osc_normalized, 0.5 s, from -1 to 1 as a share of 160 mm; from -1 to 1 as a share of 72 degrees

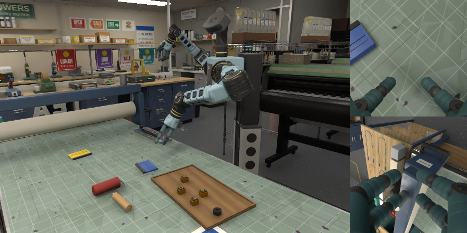R 420 -402 455, 52 -24 -82, -63 54 -56, 18, tips 19 -17 131, 19 17 131, -19 17 131, -19 -17 131. L 385 282 91, 49 -7 -87, -13 -99 1, 112, tips 19 92 115, 19 -92 115, -19 -25 131, -19 25 131. Base. Camera 318 1440 514, 0 -97 -26, -100 1 -3

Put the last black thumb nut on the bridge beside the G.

[0.000, 0.000, 0.000, 0.000, 0.000, 0.000, 0.68, 0.000, 0.000, 0.000, 0.000, 0.000, 0.000, 0.000, 0.000, 0.000, 0.000, 0.000, 0.000, -0.264, 0.687, 0.000, -0.001, 0.018, 0.278, -1.00, 0.000, 0.000, 0.000, 0.000, 0.000, 0.000, 0.000, 0.000, 0.000, 0.000, 0.000, 0.000, 0.000, 0.000, 0.000]
